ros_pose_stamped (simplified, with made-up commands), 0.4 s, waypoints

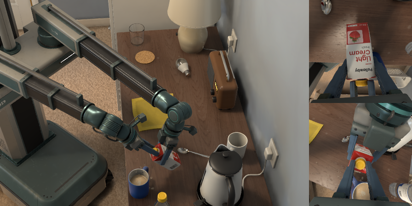R 756 11 936, 36 50 -79, 89 -43 14, 26. L 772 34 893, -18 -21 -96, 80 -59 -2, 54. Camera 1425 -798 2302, -44 53 -73, 77 63 0
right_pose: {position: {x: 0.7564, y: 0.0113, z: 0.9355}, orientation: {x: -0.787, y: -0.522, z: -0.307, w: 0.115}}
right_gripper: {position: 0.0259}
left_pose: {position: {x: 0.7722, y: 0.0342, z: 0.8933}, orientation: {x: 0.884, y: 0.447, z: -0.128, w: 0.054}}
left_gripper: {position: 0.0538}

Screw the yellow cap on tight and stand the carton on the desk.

right_pose: {position: {x: 0.7563, y: 0.0107, z: 0.9355}, orientation: {x: -0.790, y: -0.519, z: -0.306, w: 0.117}}
right_gripper: {position: 0.0439}
left_pose: {position: {x: 0.7731, y: 0.0339, z: 0.8932}, orientation: {x: 0.881, y: 0.452, z: -0.124, w: 0.060}}
left_gripper: {position: 0.0516}
